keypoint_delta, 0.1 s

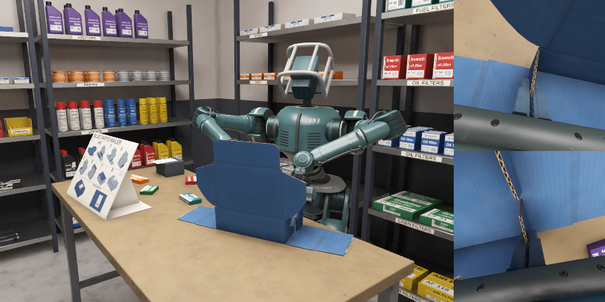R 25 448 1259, 8 99 13, -87 0 50, 2. L 193 450 1058, -28 82 -50, -87 1 50, 2. Base. Camera 1303, 0 20 98, 100 1 0

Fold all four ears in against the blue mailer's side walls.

R499502498497500505505500501 L503513505500493488492493492 B500500500
